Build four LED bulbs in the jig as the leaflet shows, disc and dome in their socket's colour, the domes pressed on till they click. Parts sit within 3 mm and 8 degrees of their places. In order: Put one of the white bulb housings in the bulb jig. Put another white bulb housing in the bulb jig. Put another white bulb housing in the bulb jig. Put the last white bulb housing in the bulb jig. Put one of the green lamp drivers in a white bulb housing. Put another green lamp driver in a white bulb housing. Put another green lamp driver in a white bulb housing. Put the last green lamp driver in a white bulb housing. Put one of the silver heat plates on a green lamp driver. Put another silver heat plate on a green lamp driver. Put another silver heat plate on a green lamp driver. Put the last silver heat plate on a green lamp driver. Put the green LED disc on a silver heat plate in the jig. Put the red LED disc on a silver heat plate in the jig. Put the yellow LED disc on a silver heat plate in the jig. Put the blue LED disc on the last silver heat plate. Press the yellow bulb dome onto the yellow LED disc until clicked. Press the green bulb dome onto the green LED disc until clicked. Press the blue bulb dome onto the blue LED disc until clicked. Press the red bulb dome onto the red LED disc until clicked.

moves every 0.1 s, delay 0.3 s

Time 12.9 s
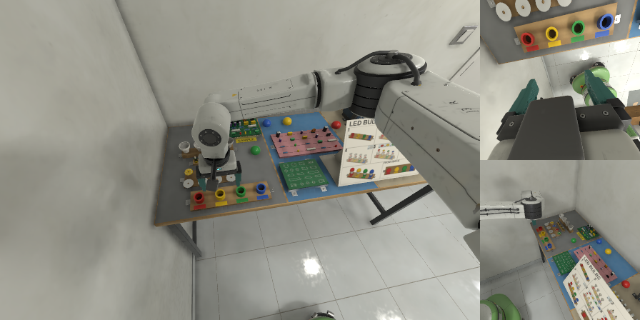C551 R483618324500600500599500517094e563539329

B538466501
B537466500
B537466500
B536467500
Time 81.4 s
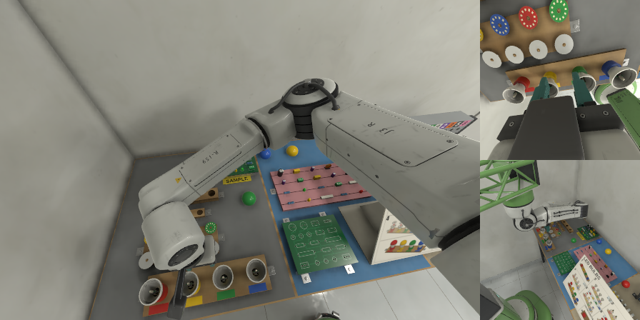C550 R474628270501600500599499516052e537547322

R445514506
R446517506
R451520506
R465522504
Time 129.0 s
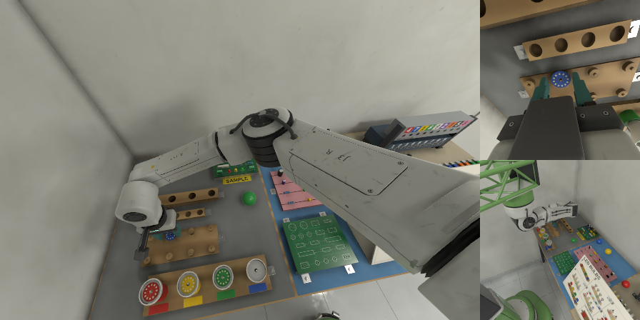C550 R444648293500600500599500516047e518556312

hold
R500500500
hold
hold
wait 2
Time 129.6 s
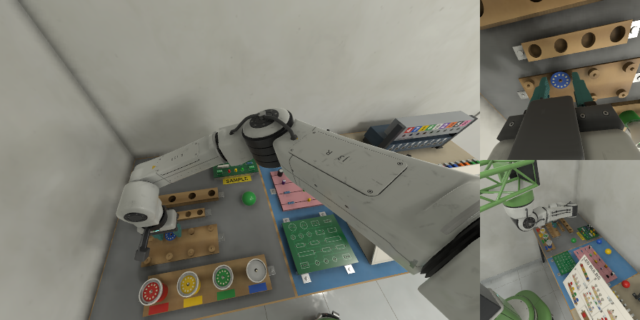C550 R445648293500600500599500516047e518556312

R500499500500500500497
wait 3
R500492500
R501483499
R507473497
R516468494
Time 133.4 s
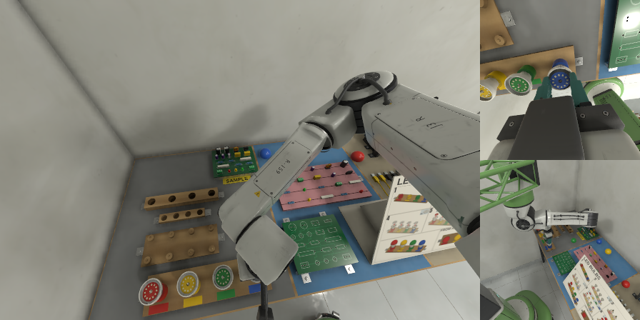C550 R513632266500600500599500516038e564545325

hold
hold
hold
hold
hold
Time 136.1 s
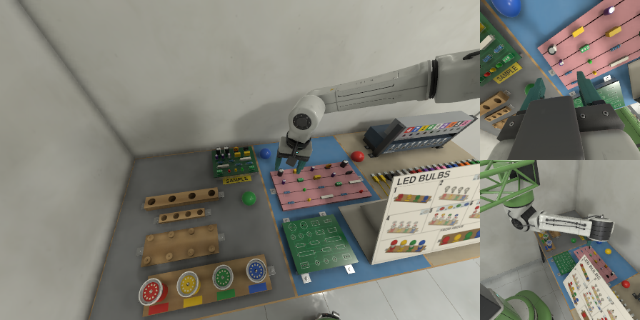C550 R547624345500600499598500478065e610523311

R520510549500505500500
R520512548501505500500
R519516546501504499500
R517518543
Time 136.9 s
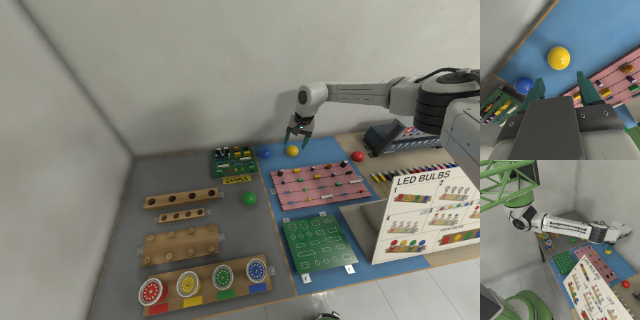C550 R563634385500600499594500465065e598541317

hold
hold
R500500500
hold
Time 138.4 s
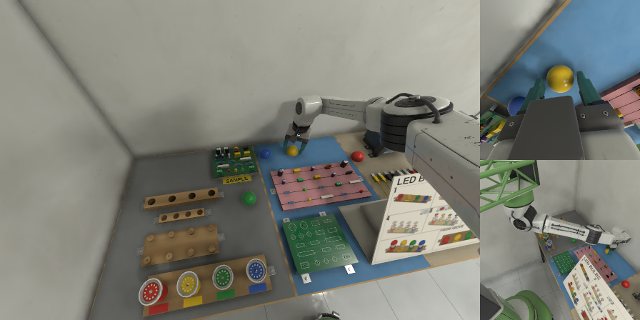C550 R565648388500600500594500465065e589553318

hold
hold
R500500500500500500475
hold
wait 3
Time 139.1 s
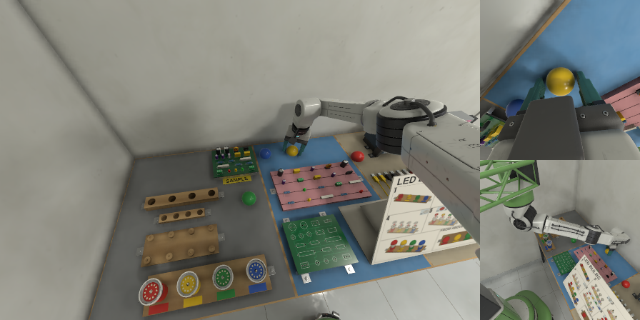C550 R565650388500600500594500465065e588554317

hold
hold
hold
R500491500
R500480499
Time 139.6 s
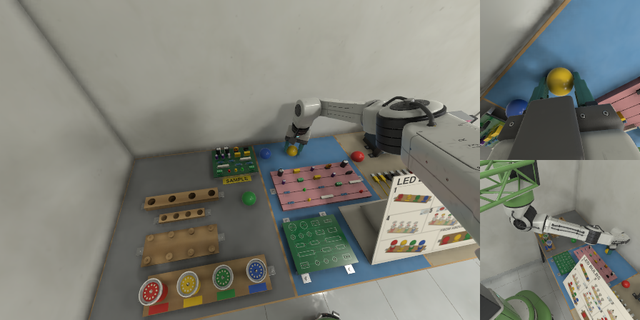C550 R565650388500600500594500465050e588555317

R496468494500499500500
R490462486500497500500
R482462475500496500500
R476468465499496500500
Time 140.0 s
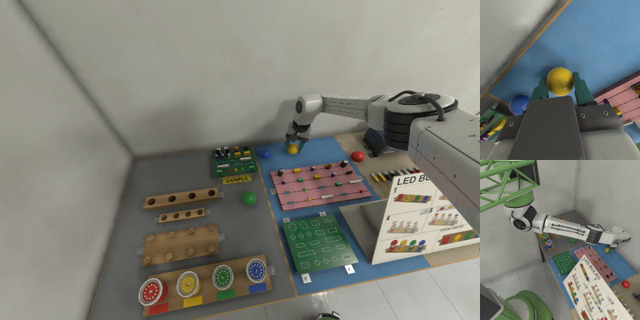C550 R565644388500600500594500465050e590552318

R471475459499496500500
R469480457499495500500
R467483456499495500500
R466486455499494500500
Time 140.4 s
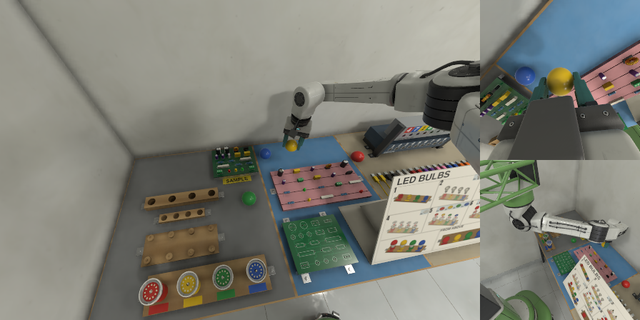C550 R556630376500600501595500470050e600537316

R466489454499494501500
R467491454500494501500
R466492455500494500500
R466493455499494500500
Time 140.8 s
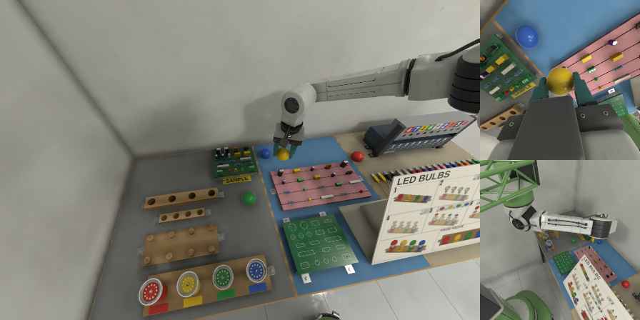C550 R542623358501600500598500478050e603527315

R467494455499494500500
R467495454500493500500
R466496454500493500500
R466496455500494500500
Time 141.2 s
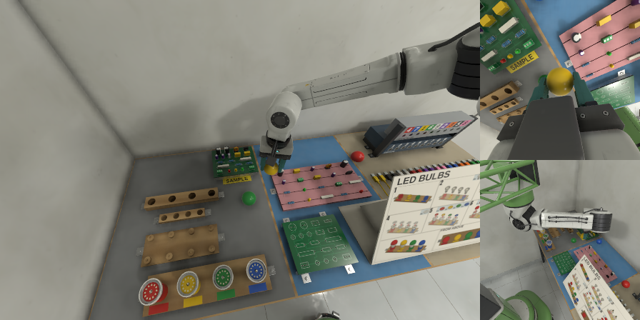C550 R528620338500600500599500486050e599522317

R467497454499494500500
R467498454499494500500
R467498454500494500500
R467499455500494500500
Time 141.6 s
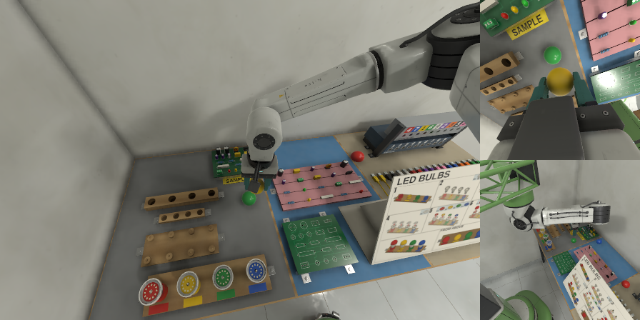C550 R514618319500600501600500496050e588520322

R466500455500494500500
R466500455500494500500
R467501454499495500500
R467502454499495501500
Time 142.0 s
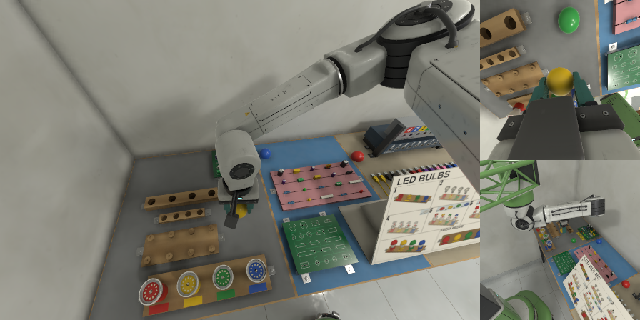C550 R500618300500600500600500505050e571521326

R467504455500495501500
R467505454500496500500
R467507455
R469510458500499500500
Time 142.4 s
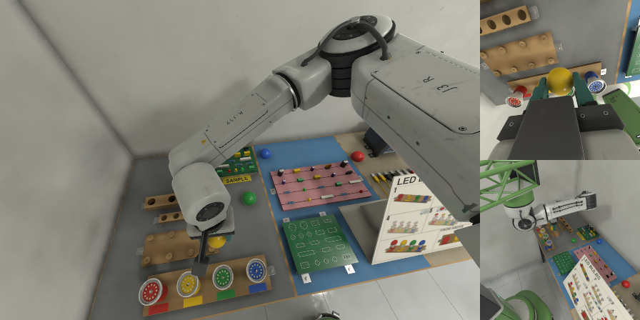C550 R485619280500600500599500513050e548526326

R476514468e462520484
R485515479
R493509490
R498503497
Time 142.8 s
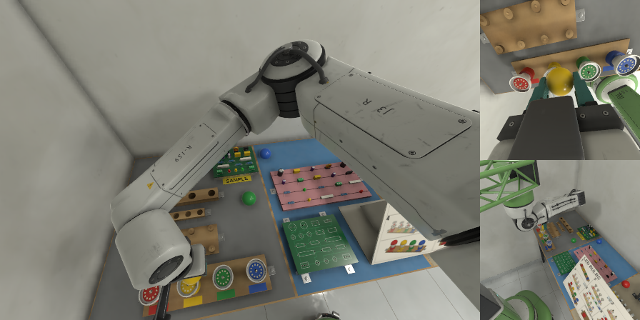C550 R472623262500600500599500516050e525532320

hold
hold
hold
R500504500
R500509500
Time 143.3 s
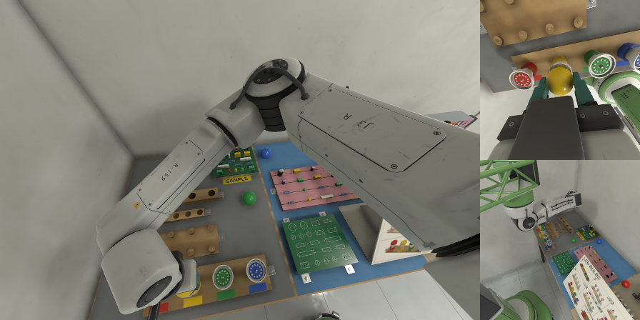C550 R469626258500600500599500516050e518537317

R500511500500499500500
R500510500
R500508499
R500508499
R500509500
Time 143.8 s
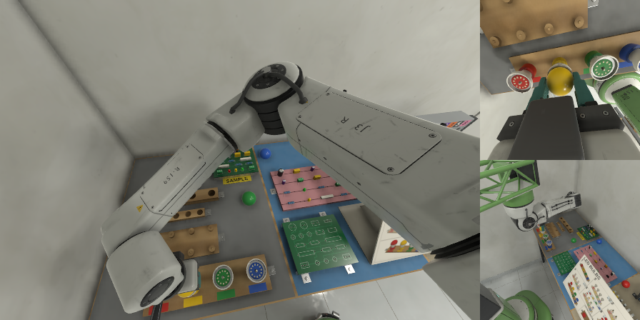C550 R469629258500600500599500516050e518539317

R501512500
R501512500
hold
hold
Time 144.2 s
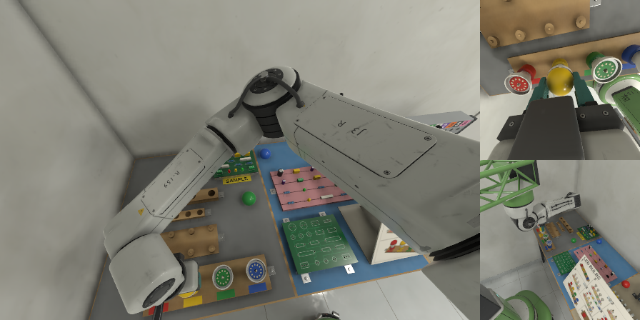C550 R469631258500600500599500517050e517540316

R500505500
R500500501
R500497500
R500496500
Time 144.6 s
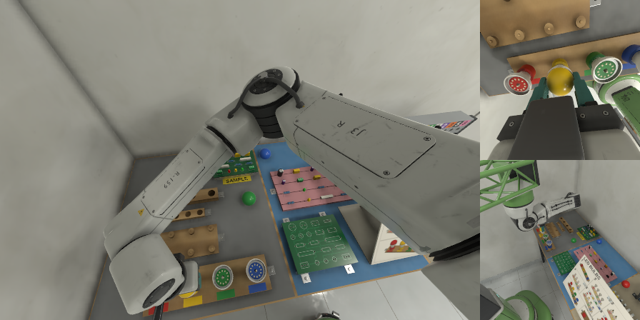C550 R469632258500600500599500517050e517540316

hold
R500498500
hold
hold
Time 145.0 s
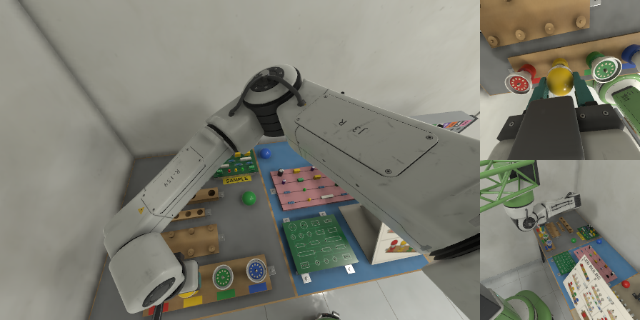C550 R469630258500600500599500517050e518539316

R501501500
R501503500500500500515
R500503500
hold
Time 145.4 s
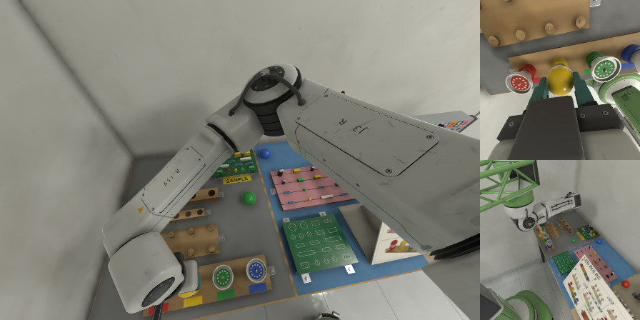C550 R469630258500600500599500517050e518539316

hold
hold
hold
hold
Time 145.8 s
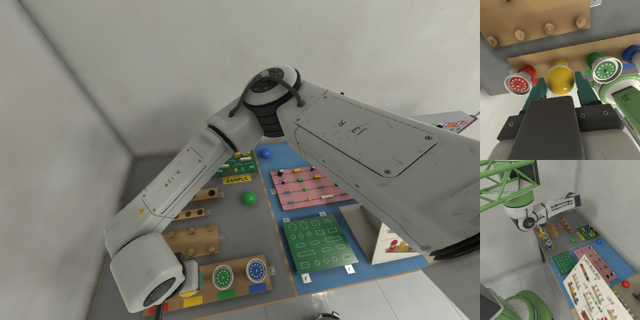C550 R469631258500600500599500517063e518540316

hold
R501486500
R502473502
R507466511
R514468523
R521477534
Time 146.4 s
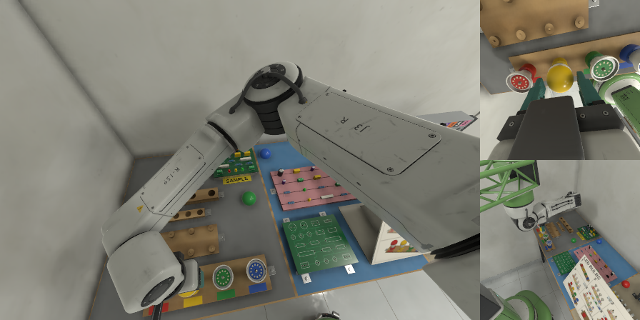C550 R469627258500600500599500517065e518538317

R525488540
R527496543
R527500544
R527503544
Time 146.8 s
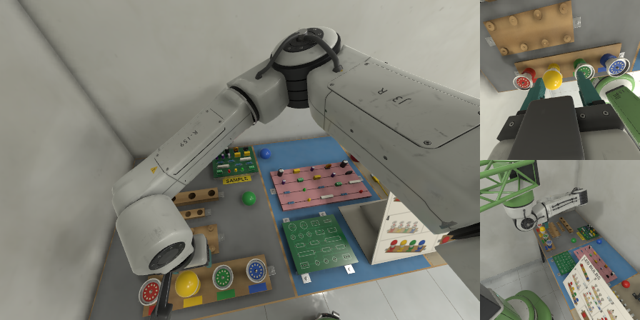C550 R476616269500600500599500517065e529528322

R527505544
R527507543e546499502
R526508543e544501500
R526511543
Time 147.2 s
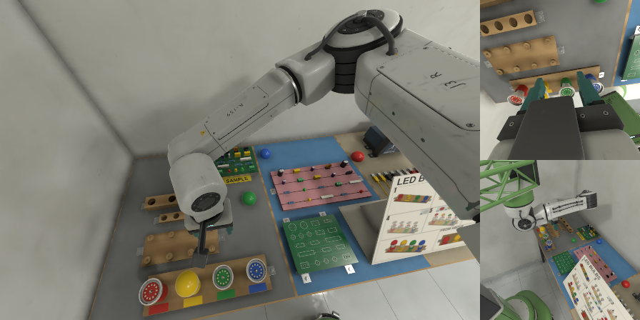C550 R487616288500600500599500517065e550524326

R526513543501501500500
R525516541
R524520539
R522527536500500500500
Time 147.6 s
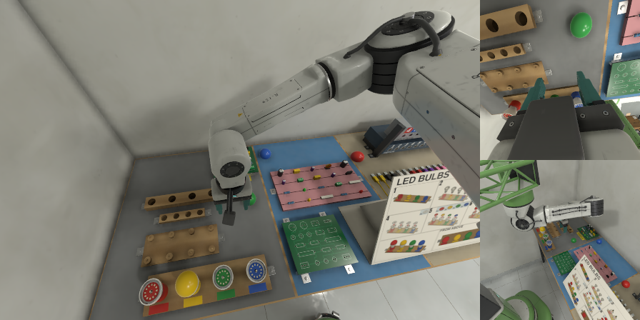C550 R499621306500600500599500517065e568524326

R519531531
R512529519
R506523509
R502513503
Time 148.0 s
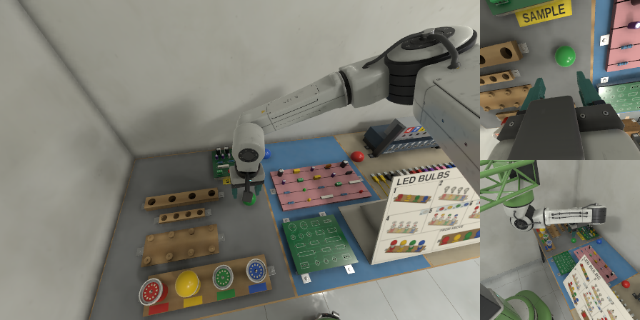C550 R508631322500600500599500516065e579529324

hold
hold
hold
hold
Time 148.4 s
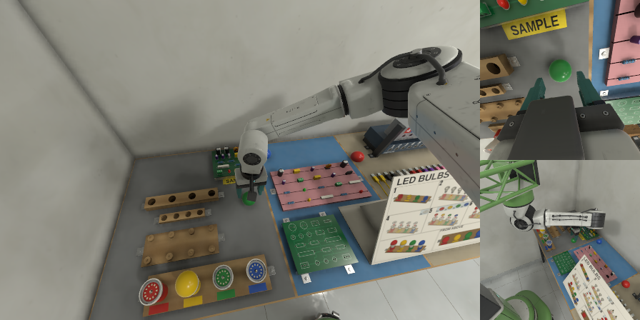C550 R511639326500600500599500516065e580535324

hold
R500506500
R500512500
R500518500
R500520500
R500520500
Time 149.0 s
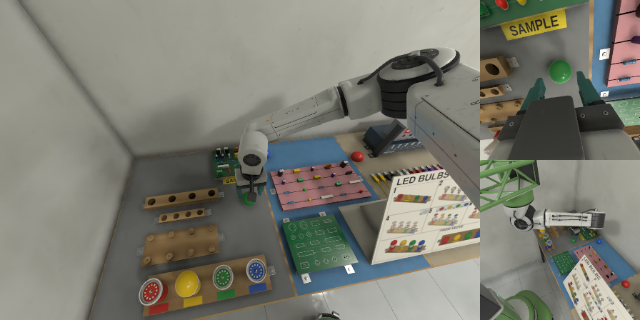C550 R511641326500600500599500516065e580535324

R500515500
R500508500
hold
hold
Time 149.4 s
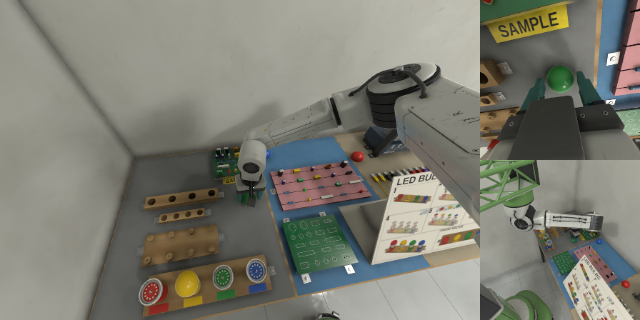C550 R511649326500600500599500516065e578541323

hold
hold
R500500500500500500475
hold
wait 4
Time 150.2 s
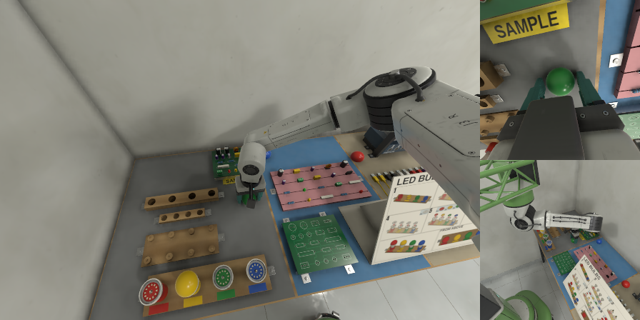C550 R511650326500600500599500516065e578543323

hold
hold
hold
hold
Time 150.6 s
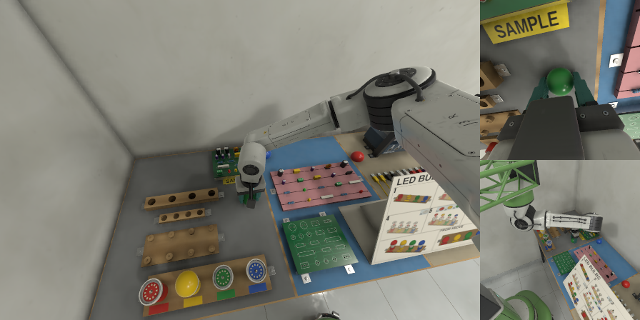C550 R511650326500600500599500516050e578543323

R500491500
R500480499
R498469492
R495463483
R491464470e499479502
R487469458
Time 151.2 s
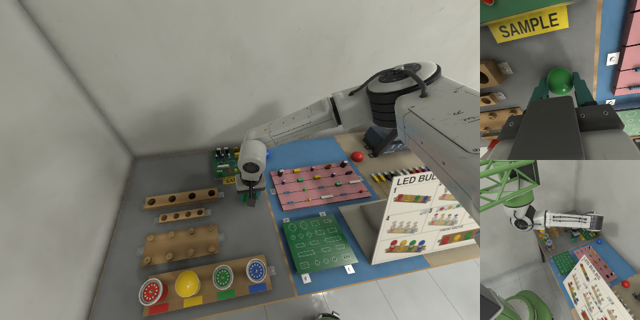C550 R511646326500600500599500516049e579540323

R485477451
R484482448
R485487447
R484490447
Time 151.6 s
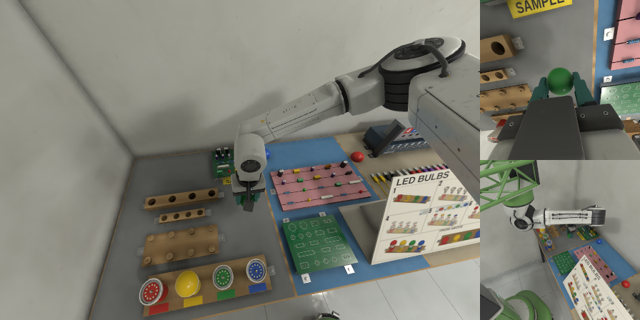C550 R507632315500600500599500516049e578531324

R484493446
R483494446
R483497446
R484500448
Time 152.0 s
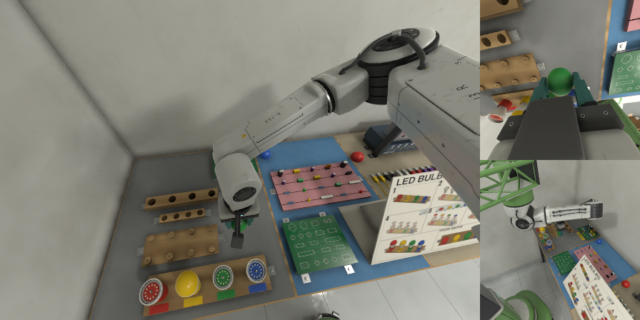C550 R500626292500600500599500516049e566530326

R488504458
R492506471
R496505486
hold
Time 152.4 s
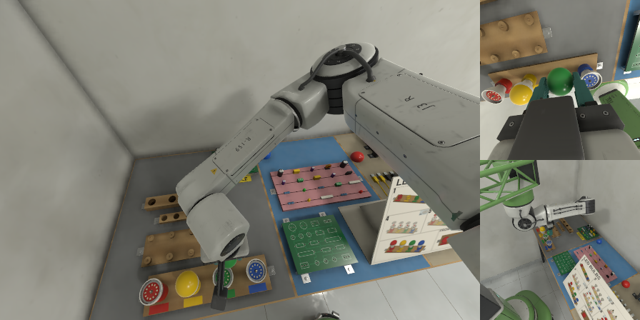C550 R493625270500600500599500516049e546535325

R500500500
hold
hold
R500504500
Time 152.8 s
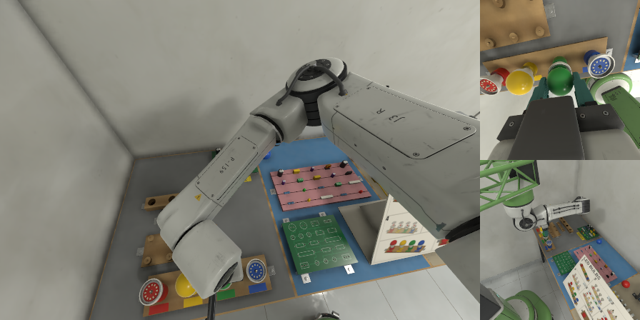C550 R491627262500600500599500516049e538539324

R500509499
R500511499
R500510500e501510499
R500509500
R500508500
